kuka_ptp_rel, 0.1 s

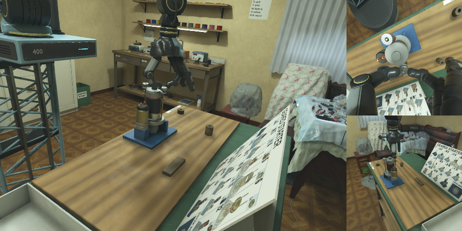R joints 17 32 35 122 -32 36 -15, 591 115 222, 0 0 -100, 56 83 0, 16, tips 0 -22 158, 30 108 170, 0 18 160, -30 106 171. Torso joints 629. Base. Camera 913 -564 426, -35 86 -38, 91 41 10

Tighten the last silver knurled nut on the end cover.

PTP_REL {A1 -2.28, A2 -0.61, A3 -2.85, A4 -0.09, A5 2.73, A6 -0.61, A7 8.44}
GRIP(1.4)
SET_index({index_x 0.0, index_y -2.7, index_z 2.3})
